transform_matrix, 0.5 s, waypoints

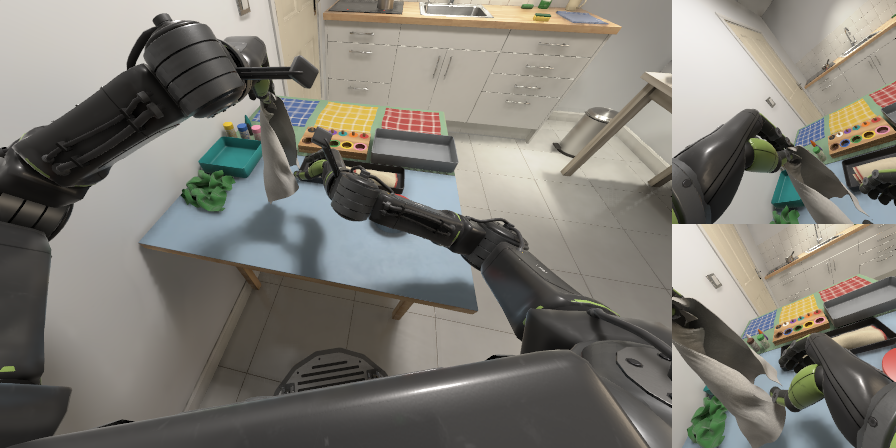R 539 2 173, 53 70 -48, 80 -60 -1, 37, tips 15 21 124, 21 73 125, 4 73 126, -13 74 122, -28 76 109. L 559 55 331, 57 -5 -82, -82 7 -57, 0, tips 14 -42 124, 22 -53 126, 5 -50 125, -13 -47 122, -28 -49 110. Base. Camera 97 -10 517, 60 -9 -79, -14 -99 0
right matrix: 0.290 0.798 0.528 0.539 0.377 -0.603 0.703 0.002 0.879 -0.005 -0.476 0.173; gripper: 0.037; thumb: 0.015 0.021 0.124; index: 0.021 0.073 0.125; middle: 0.004 0.073 0.126; ring: -0.013 0.074 0.122; little: -0.028 0.076 0.109
left matrix: -0.091 -0.819 0.566 0.559 -0.996 0.073 -0.054 0.055 0.003 -0.569 -0.823 0.331; gripper: 0.000; thumb: 0.014 -0.042 0.124; index: 0.022 -0.053 0.126; middle: 0.005 -0.050 0.125; ring: -0.013 -0.047 0.122; little: -0.028 -0.049 0.110
base: 0.000 0.000 0.000

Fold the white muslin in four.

right matrix: 0.290 0.797 0.530 0.551 0.377 -0.604 0.702 0.016 0.880 -0.004 -0.476 0.162; gripper: 0.038; thumb: 0.015 0.020 0.124; middle: 0.004 0.073 0.125; ring: -0.013 0.074 0.121
left matrix: -0.091 -0.819 0.566 0.559 -0.996 0.073 -0.054 0.055 0.003 -0.569 -0.823 0.332; thumb: 0.021 -0.083 0.099; index: 0.018 -0.026 0.113; middle: 0.005 -0.039 0.119; ring: -0.012 -0.047 0.122; little: -0.028 -0.050 0.110
